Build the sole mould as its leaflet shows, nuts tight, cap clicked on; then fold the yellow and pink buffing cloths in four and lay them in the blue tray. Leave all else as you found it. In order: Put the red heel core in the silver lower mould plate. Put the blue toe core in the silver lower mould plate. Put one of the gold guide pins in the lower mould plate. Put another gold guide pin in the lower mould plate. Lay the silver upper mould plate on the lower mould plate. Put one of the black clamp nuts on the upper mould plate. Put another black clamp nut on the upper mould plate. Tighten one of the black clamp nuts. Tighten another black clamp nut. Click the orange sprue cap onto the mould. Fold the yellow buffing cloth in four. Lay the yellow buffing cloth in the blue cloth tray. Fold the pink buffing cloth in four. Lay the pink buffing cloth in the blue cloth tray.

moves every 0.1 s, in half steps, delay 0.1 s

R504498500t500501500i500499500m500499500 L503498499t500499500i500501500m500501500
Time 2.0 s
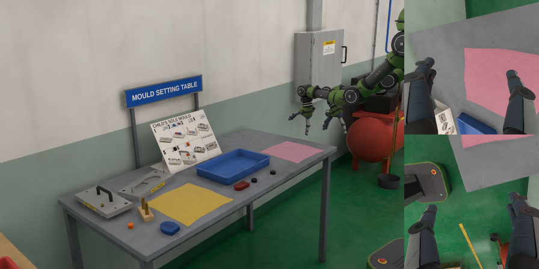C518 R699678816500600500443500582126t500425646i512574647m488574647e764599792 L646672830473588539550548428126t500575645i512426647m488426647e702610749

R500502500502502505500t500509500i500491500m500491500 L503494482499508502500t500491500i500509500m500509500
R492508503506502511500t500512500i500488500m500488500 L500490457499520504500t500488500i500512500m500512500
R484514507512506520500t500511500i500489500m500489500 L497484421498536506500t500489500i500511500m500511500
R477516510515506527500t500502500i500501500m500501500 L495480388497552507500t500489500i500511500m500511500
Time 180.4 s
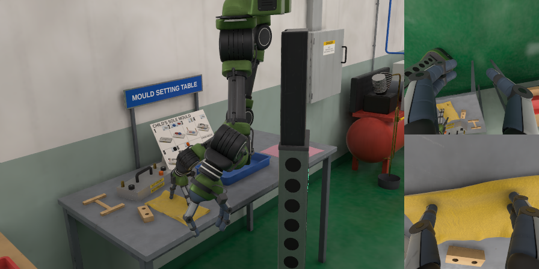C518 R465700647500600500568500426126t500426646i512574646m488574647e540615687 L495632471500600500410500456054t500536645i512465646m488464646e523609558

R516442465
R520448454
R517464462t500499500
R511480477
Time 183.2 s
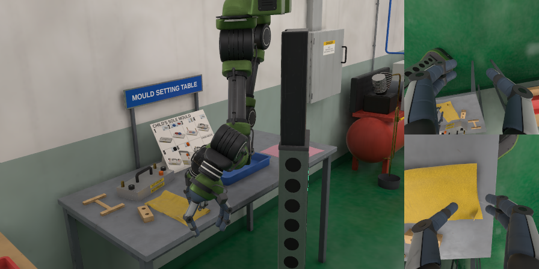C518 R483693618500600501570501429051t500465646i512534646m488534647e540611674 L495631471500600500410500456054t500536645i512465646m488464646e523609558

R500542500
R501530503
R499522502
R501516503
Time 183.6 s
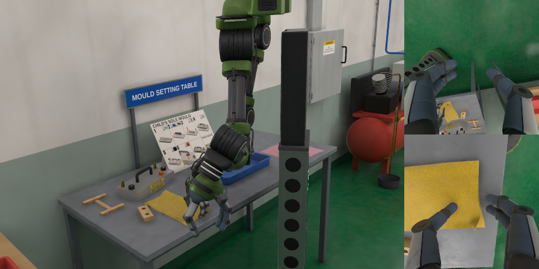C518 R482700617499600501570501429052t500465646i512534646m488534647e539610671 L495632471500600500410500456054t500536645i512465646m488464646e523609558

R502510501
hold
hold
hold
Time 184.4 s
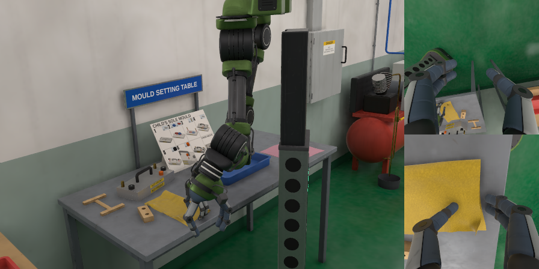C518 R482701618499600501570501429045t500468646i512530646m488531647e538610671 L495632471500600500410500456054t500536645i512465646m488464646e523609558

R496502509t500506500i500495500m500495500
R496502509t500506500m500495500
R496502509t500506500i500495500m500495500
R496502509t500506500i500496500m500495500
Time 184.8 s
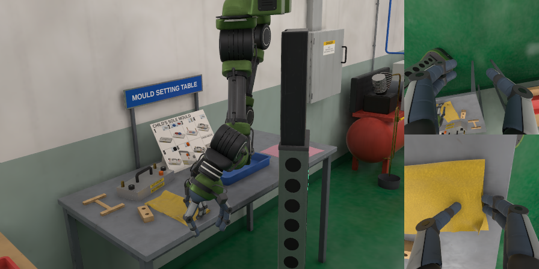C518 R481701619499600501570501429035t500473646i512525646m488526647e538610671 L495631471500600500410500456054t500536645i512465646m488464646e523609558

R496502509t500506500i500496500m500495500
R496502509t500506500i500495500m500495500
R496502509t500506500m500495500
R496502509t500506500i500495500m500495500
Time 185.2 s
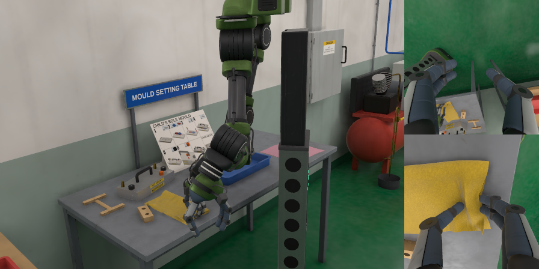C518 R480701620499600501570502429025t500479646i512520646m488521647e538610672 L495632471500600500410500456054t500536645i512465646m488464646e523609558

R496502509t500506500i500495500m500495500
R496502509t500506500i500495500m500494500
R496500509t500507499i500495500m500494500
R496500509t500507499i500495500m500494500
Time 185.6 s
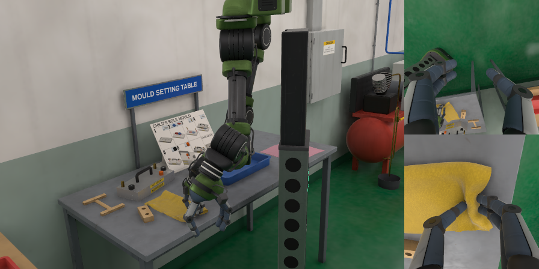C518 R479701621499600501570501429014t500484646i512516647m488516647e538610673 L495632471500600500410500456054t500536645i512465646m488464646e523609558

R496500509t500507499i500495500m500494499
R497498507t500506500i500495500m500494500
Rt500505500i500494500m500494500
Rt500506500i500494500m500494500
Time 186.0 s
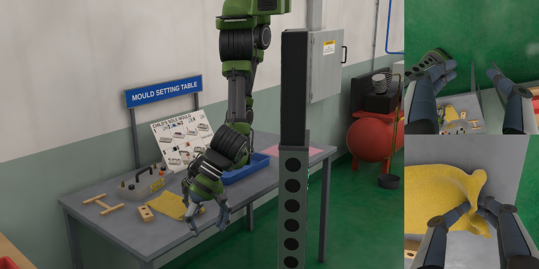C518 R478701622499600501570501429004t500490646i512511647m488512648e538611673 L495632471500600500410500456054t500536645i512465646m488464646e523609558

R501498503t500506499i500494499m500493499
Rt500507499i500493499m500492498
Rt500502499i500493499m500496498
Ri500492499m500497498
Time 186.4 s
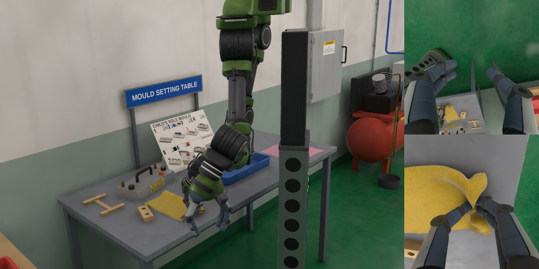C518 R478701622499600501570501429000t500492647i512509648m488510648e538611673 L495632471500600500410500456054t500536645i512465646m488464646e523609558

Rt500509496i500492497m500491497
Rt500521489i500485492m500482492
Rt500530481i500477486m500475487
R496486509t500531479i500475485m500474486
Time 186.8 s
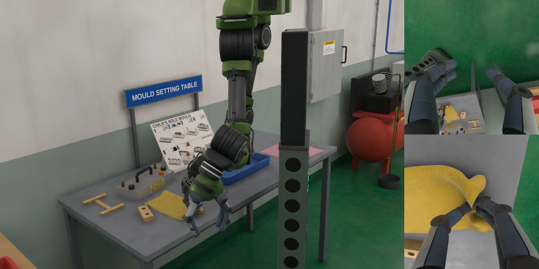C518 R478701622499600501570501429000t500494645i512507647m488508647e538611674 L495632471500600500410500456054t500536645i512465646m488464646e523609558

R487466516i500476486
R480444522t500529481
R476430527
R474424528
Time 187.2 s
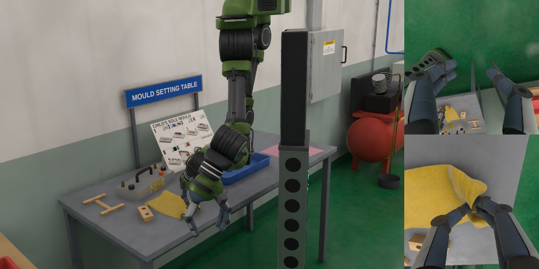C518 R475693625499600501570501429000t500495645i512506647m488507647e539612677 L495632471500600500410500456054t500536645i512465646m488464646e523609558

R471426534499500497500
R463430539
R455438549
R447452557
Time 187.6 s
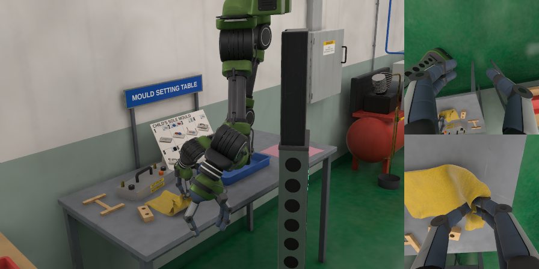C518 R469682631500600500570500429000t500495645i512506647m488507647e539614682 L495632471500600500410500456054t500536645i512465646m488464646e523609558

R441464563
R438482564
R438498564
R441516561
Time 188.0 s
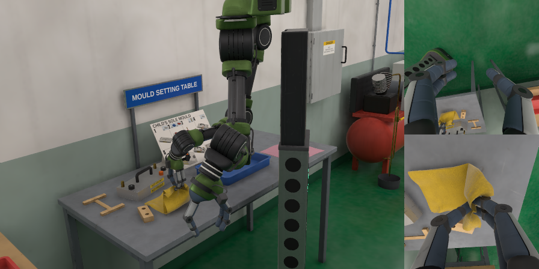C518 R459678641501600500570499429000t500495645i512506647m488507647e537614685 L495631471500600500410500456054t500536645i512465646m488464646e523609558

R445528558
R451538554
R457542548
R465544540
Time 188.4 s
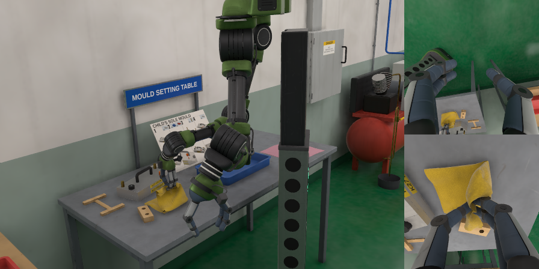C518 R450684650501600500570499429000t500495645i512506647m488507647e533613686 L495632471500600500410500456054t500536645i512465646m488464646e523609558

R471542534
R476544527
R479546526
R482546523
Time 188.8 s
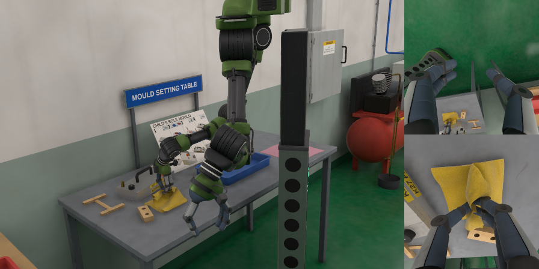C518 R446691655501600500570500429000t500495645i512506647m488507647e529611686 L495632471500600500410500456054t500536645i512465646m488464646e523609558

R484544519
R490532515
R494518509
hold
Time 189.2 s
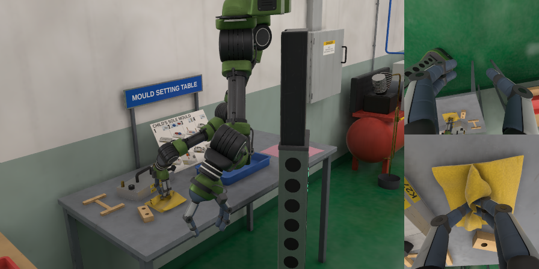C518 R443697657500600500570500429000t500495645i512506647m488507647e525610685 L494632471500600500410500456054t500536645i512465646m488464646e523609558

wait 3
Rt500522486i500483490m500482490
R504500501t500499496i500503497m500502497
Rt500477501i500522500m500521500
Rt500472501i500524500m500525500
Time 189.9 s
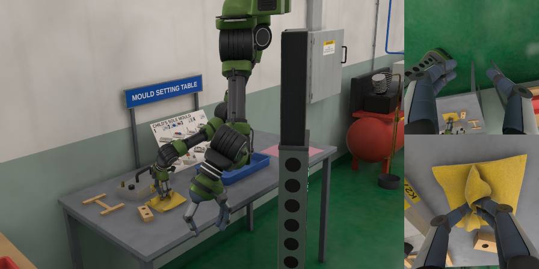C518 R443698658500600500570500429000t500494643i512508646m488509645e525610685 L495632471500600500410500456054t500536645i512465646m488464646e523609558

Rt500472502i500524501m500525501
Rt500486500i500513500m500513500
Rt500495500i500505500m500505500
hold
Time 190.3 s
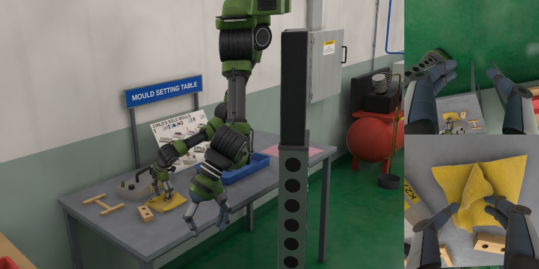C518 R443698658500600500570500429050t500465645i512533647m488533646e525610685 L495632471500600500410500456054t500536645i512465646m488464646e523609558

Rm500499500
hold
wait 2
R494482509
R487460516
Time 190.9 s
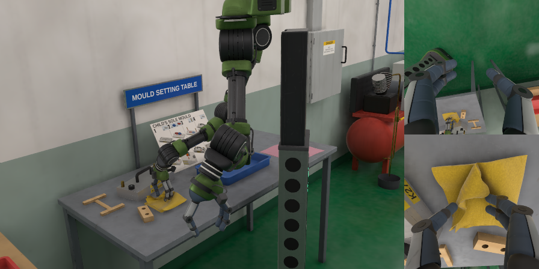C518 R443698658500600500570500429050t500465645i512533647m488533646e525610685 L495632471500600500410500456054t500536645i512465646m488464646e523609558

R500444504
R529442477
R559456444
R582476423
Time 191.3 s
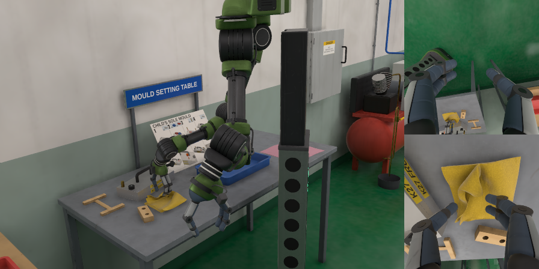C518 R444690657500600500570500429050t500465645i512533647m488533646e530612686 L494632471500600500410500456054t500536645i512465646m488464646e523609558

R581490420
R569498435
R545498458
R525500480
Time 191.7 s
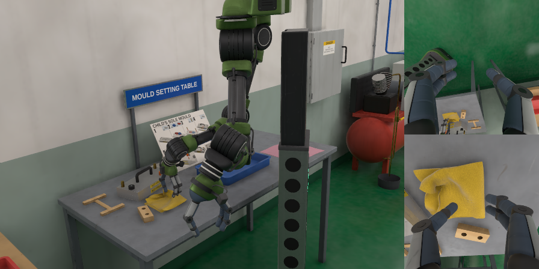C518 R456688644500600500570500429050t500465645i512533647m488533646e535613684 L495632471500600500410500456054t500536645i512465646m488464646e523609558

R511500494
hold
hold
hold
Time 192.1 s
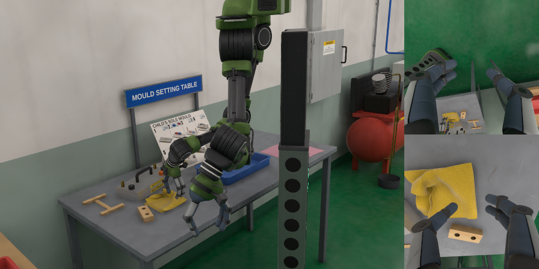C518 R458688643500600500570500429050t500465645i512533647m488533646e535613684 L495632471500600500410500456054t500536645i512465646m488464646e523609558

R502498501
R502500501
R499514502
R497532501501498503500
R495548502503498503500
R493556502
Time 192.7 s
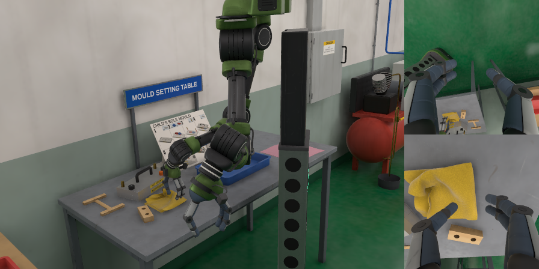C518 R458691643500600501571501429050t500465645i512533647m488533646e534613683 L495632471500600500410500456054t500536645i512465646m488464646e523609558

R493550502503500503500
R497540501501500503500
R499528502
R502522501
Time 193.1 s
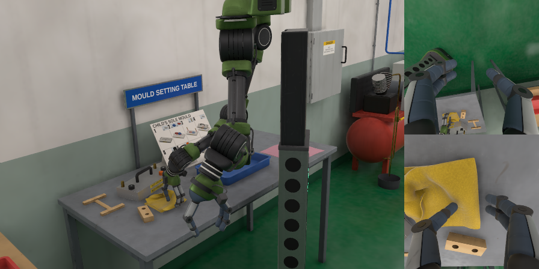C518 R456699643498600502571503429050t500465645i512533647m488533646e531611680 L495632471500600500410500456054t500536645i512465646m488464646e523609558

R502514501
R502508501
hold
hold
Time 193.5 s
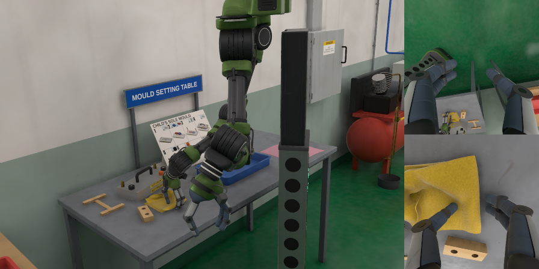C518 R456701643498600502571503429050t500465645i512533646m488533646e530610680 L495631471500600500410500456054t500536645i512465646m488464646e523609558

hold
Rt500501500
R501502503t500505500i500495500m500496500
R500500506
R499500508m500496500
R499500508t500505500i500495500m500496500
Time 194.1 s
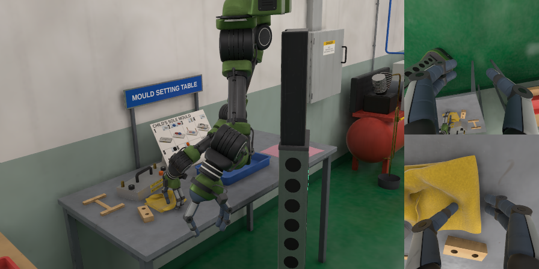C518 R456701643498600502571503429045t500468645i512529646m488530646e530611680 L495632471500600500410500456054t500536645i512465646m488464646e523609558

R499500508t500505500i500495500m500496500
R499500508t500505500i500495500m500496500
R499500508t500505500i500495500m500496500
R499500508t500505500i500495500m500496500
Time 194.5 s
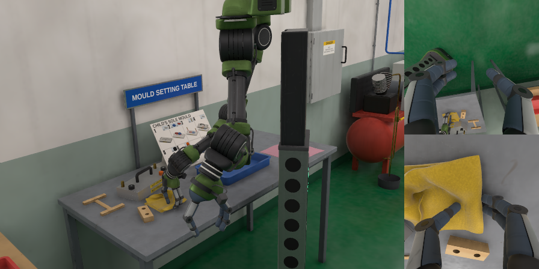C518 R455701644498600502571503429035t500473645i512524646m488526646e530611680 L495632471500600500410500456054t500536645i512465646m488464646e523609558

R497500507t500505500i500495500m500496500
R496500509t500505500i500495500m500496500
R496502509t500505500i500495500m500496500
R497502507t500505500i500495500m500496500
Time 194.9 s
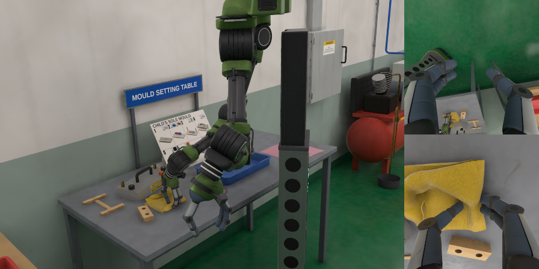C518 R454701645498600502571503429026t500478645i512520647m488521646e530611681 L495632471500600500410500456054t500536645i512465646m488464646e523609558

R497500507t500505500i500494500m500496500
R497500507t500505500i500494500m500495500
R496500509t500505500i500494500m500495500
R496500509t500505500i500494499m500495500
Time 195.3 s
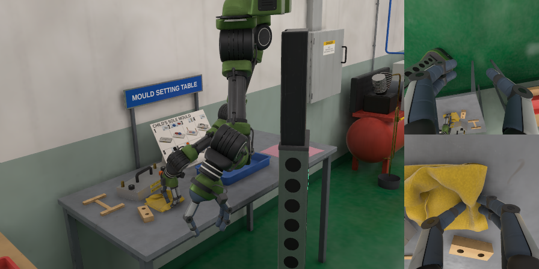C518 R453701646498600502571503429017t500482645i512515647m488518647e529610681 L495632471500600500410500456054t500536645i512465646m488464646e523609558

R496500509t500505500i500493499m500494500
R497500507t500505500i500493499m500494500
R497498507t500505500m500494500
Rt500505500i500494499m500493499
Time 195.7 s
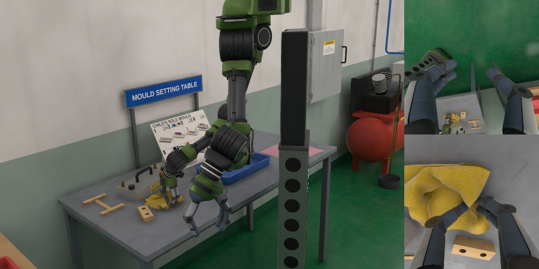C518 R452701647498600502571503429008t500488646i512510647m488515647e529610681 L495632471500600500410500456054t500536645i512465646m488464646e523609558

Rt500505500i500493499m500493499
Rt500506500i500493499m500493499
Rt500502499i500498499m500493499
Rt500503499i500496499m500497499
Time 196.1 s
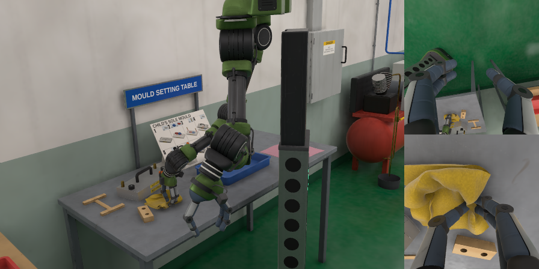C518 R452700647498600502571503429003t500490647i512509648m488511648e529610681 L495632471500600500410500456054t500536645i512465646m488464646e523609558

Rt500514494i500487495m500488495
Rt500524487i500479490m500480490
Rt500531480i500472485m500474486
hold
hold
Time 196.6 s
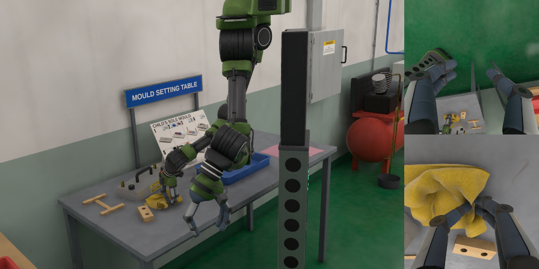C518 R452700647498600502571503429000t500493645i512509648m488509647e529610681 L495632471500600500410500456054t500536645i512465646m488464646e523609558

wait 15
L508498523
L516498547
L525498579
L531498601
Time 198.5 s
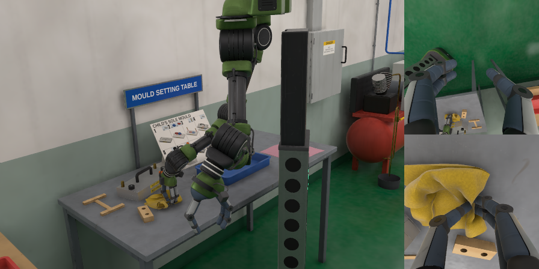C518 R452700647498600502571503429000t500493645i512509648m488509647e529610681 L496632477500600500410500456054t500536645i512465646m488464646e524612563

L535498613
L533498612
L527498595
L521500571
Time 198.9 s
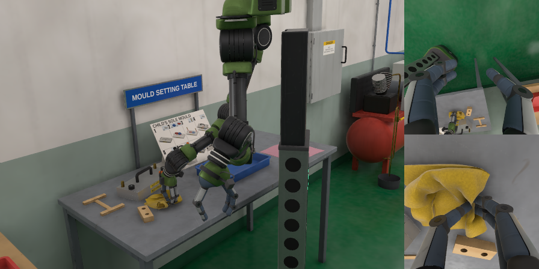C518 R452700647498600502571503429000t500493645i512509648m488509647e529610681 L502631495500600499410500456054t500536645i512465646m488464646e527617578

L513500542
L509500521
hold
hold
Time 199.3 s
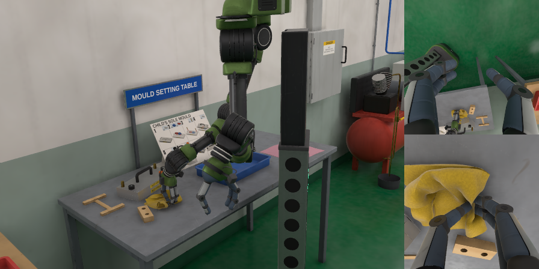C518 R452700647498600502571503429000t500493645i512509648m488509647e529610681 L503632500500600500410500456054t500536645i512465646m488464646e527618583

hold
hold
L501498503
hold
L502498505
L503498503
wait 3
L501498503
hold
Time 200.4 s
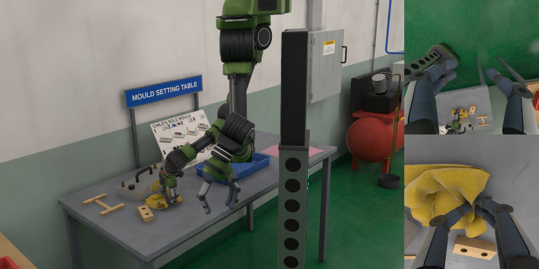C518 R452700647498600502571503429000t500493645i512509648m488509647e529610681 L503631500500600500410500456054t500536645i512465646m488464646e527618583

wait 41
R497474507
R493446512
R484408517
R482384523
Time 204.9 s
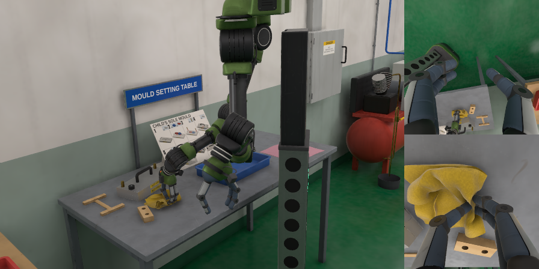C518 R451696648498600502571503429000t500493645i512509648m488509647e531612683 L503631500500600500410500456054t500536645i512465646m488464646e527618583

R479366526 L504498501
R478360528
R477360530
R481364538500502500500
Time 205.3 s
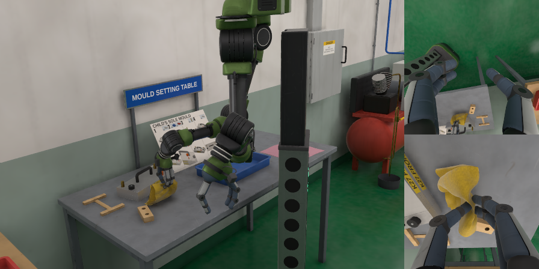C518 R447674652498600502571503429000t500493645i512509648m488509647e533613687 L503631500500600500410500456054t500536645i512465646m488464646e527618583

R498390564500514500500
R518420595500526500500
R538450621500538500500
R546464634499544502500
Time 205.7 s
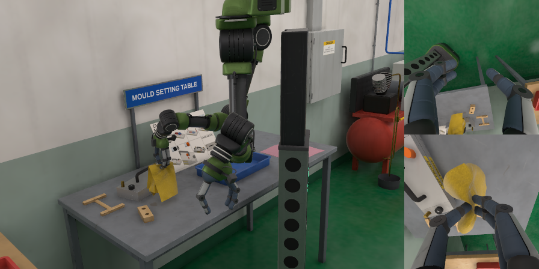C518 R447657663498600501564502424000t500493645i512509648m488509647e535615691 L503631500500600500410500456054t500536645i512465646m488464646e527618583

R549472638499548502500
R549474638499548502500
R548476635499548502500
R548476635500548500500
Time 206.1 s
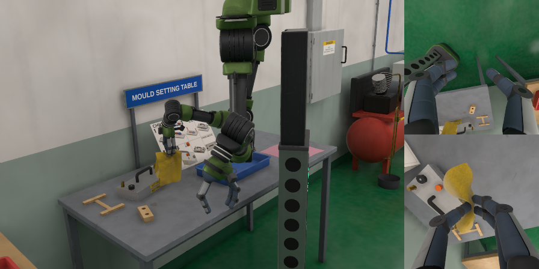C518 R454652686497600501542502409000t500493645i512509648m488509647e543617699 L503631500500600500410500456054t500536645i512465646m488464646e527618583

R547474637502550501500
R549474638501550503500
R549474638501548503500
R549476636501548503500
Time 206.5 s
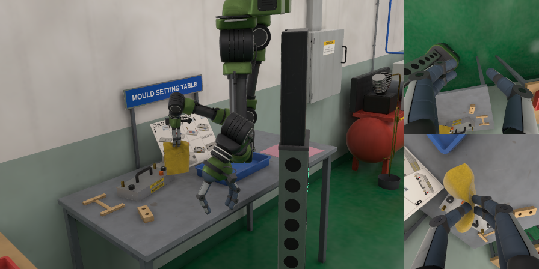C518 R462648708496600501515502401000t500493645i512508648m488509647e548618703 L503631500500600500410500456054t500536645i512465646m488464646e527618583

R548476635502548501500
R546476628502546501500
R538480610502538501500
R531484583502530501500
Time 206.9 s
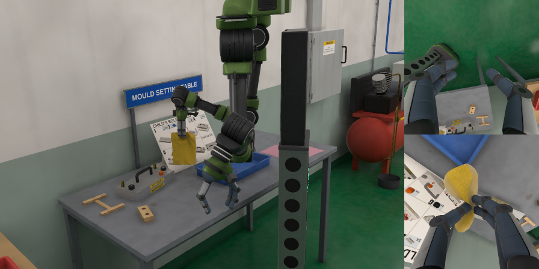C518 R469644730496600502488502401000t500493645i512508648m488509647e550619706 L503631500500600500410500456054t500536645i512465646m488464646e527618583

R519490550502518501500
R509494525
hold
hold
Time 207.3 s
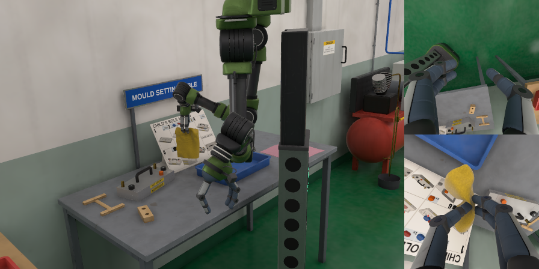C518 R472642738496600503478502402000t500493645i512508648m488509647e550618707 L503631500500600500410500456054t500536645i512465646m488464646e527618583

hold
hold
hold
hold
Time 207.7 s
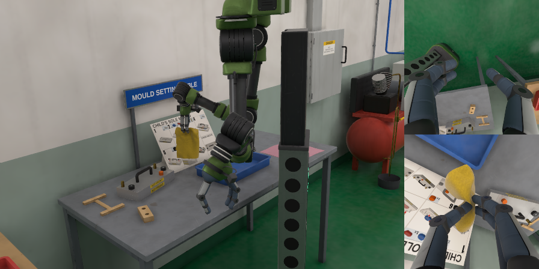C518 R472642738496600503478502402000t500493645i512508648m488509647e550618707 L503631500500600500410500456054t500536645i512465646m488464646e527618583

B498501496
B493504485
B487508471
B481512457
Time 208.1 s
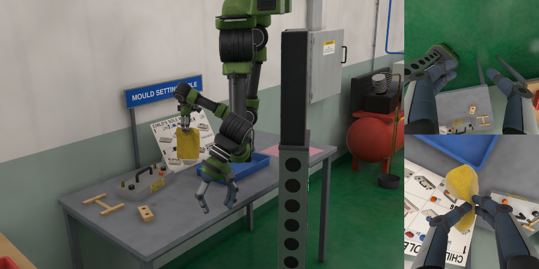C518 R478643740496600503474502403000t500493645i512508648m488509647e555618705 L498631501500600500408500460054t500536645i512465646m488464646e527618582

B475516445
B471519435
B468520429
B467521426
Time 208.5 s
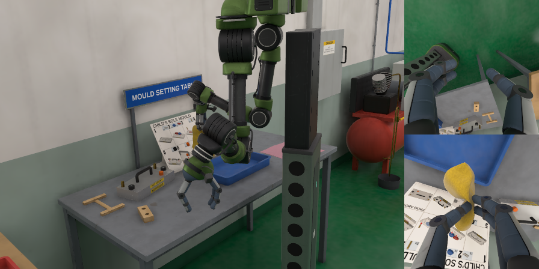C518 R506642743497600504457502410000t500493645i512508648m488509647e575619694 L483631504500600500403500478054t500536645i512465646m488464646e524618579

B468521427
B470520430
B472518436
B476515445
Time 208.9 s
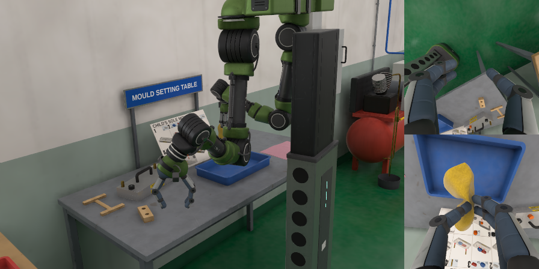C518 R534642741498600505441502419000t500493645i512508648m488509647e594618679 L466631511500600500400500496054t500536645i512465646m488464646e521618576

B481512457
B487508471
B493503486
hold
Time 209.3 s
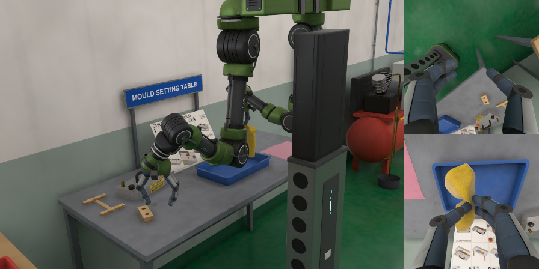C518 R550642737498600505432503427000t500493645i512508648m488509647e602618671 L457631516500600500400500508054t500536645i512465646m488464646e519618575

hold
hold
hold
hold
